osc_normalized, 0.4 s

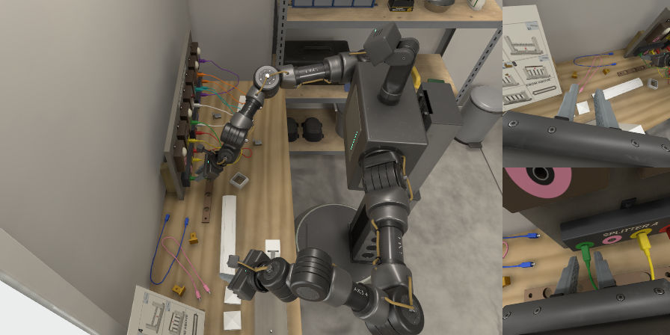R 694 53 873, 65 6 -75, 9 -100 0, 26. L 492 545 1175, 64 -30 -71, -42 -91 0, 26. Base. Camera 399 878 2101, 5 -58 -81, -100 -9 0

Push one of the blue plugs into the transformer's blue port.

[-0.147, -0.098, 0.512, -0.022, 0.109, -0.016, 0.53, 0.000, 0.000, 0.000, 0.000, 0.000, 0.000, 0.52, 0.000, 0.000, 0.000]
